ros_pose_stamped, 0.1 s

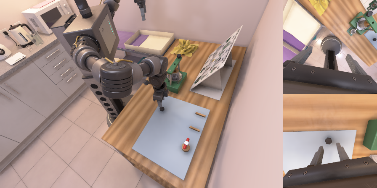R 440 -360 94, -1 0 -100, 29 96 0, 42. L 367 121 413, 0 0 -100, 0 -100 0, 110. Camera 484 -844 766, -19 63 -76, 98 7 -19
right_pose: {position: {x: 0.4403, y: -0.3605, z: 0.0935}, orientation: {x: -0.148, y: -0.989, z: 0.002, w: 0.003}}
right_gripper: {position: 0.0420}
left_pose: {position: {x: 0.3672, y: 0.1211, z: 0.4132}, orientation: {x: -1.000, y: 0.000, z: 0.001, w: 0.000}}
left_gripper: {position: 0.1100}

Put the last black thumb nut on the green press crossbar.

right_pose: {position: {x: 0.4384, y: -0.3651, z: 0.0781}, orientation: {x: -0.129, y: -0.992, z: 0.000, w: -0.001}}
left_pose: {position: {x: 0.3673, y: 0.1215, z: 0.4132}, orientation: {x: -1.000, y: -0.001, z: 0.001, w: 0.000}}
